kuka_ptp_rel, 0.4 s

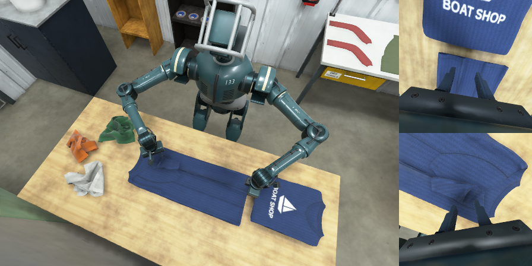R joints 77 46 -82 97 -99 89 10, 483 -221 920, 1 1 -100, 65 -76 0, 39. L joints 87 56 -94 94 88 -84 -53, 486 307 932, 0 0 -100, 100 -2 0, 45. Torso joints 409. Base. Camera 765 163 1936, -43 -18 -88, -34 94 -3

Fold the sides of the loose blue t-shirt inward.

R: PTP_REL {A1 -1.93, A2 0.73, A3 0.23, A4 2.31, A5 -1.62, A6 -0.61, A7 16.90}
R: GRIP(35.9)
